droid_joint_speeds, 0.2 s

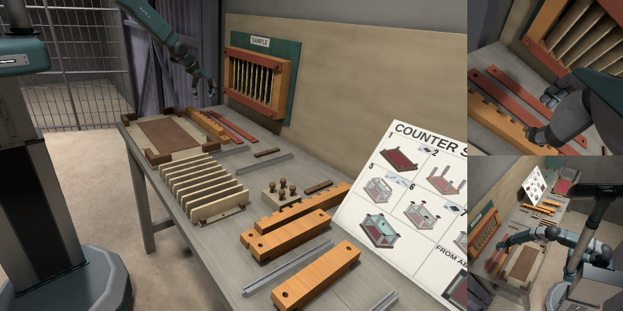R joints -88 73 60 10 6, 69 736 129, -6 1 -100, 12 99 0, 46, tips 15 16 124, 21 77 125, 4 77 125. Torso joints 870. Base. Camera 1038 99 482, -66 57 -49, 63 77 3

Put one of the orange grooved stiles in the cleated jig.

[0.00, 0.24, -0.14, -0.10, -0.03, 0.52, 0.000, 0.000, 0.000, 0.000, 0.000, 0.000, 0.000, 0.000, 0.000, 0.000, 0.000, 0.000, 0.00]
